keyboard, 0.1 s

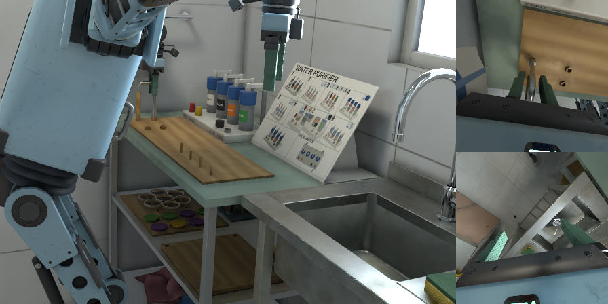R 96 190 1141, -1 100 0, 19 0 98, 110. L -240 427 2151, 1 100 0, 37 0 -93, 30. Base. Camera 543, 2 28 96, 100 -6 0

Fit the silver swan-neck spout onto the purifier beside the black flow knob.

L> x30
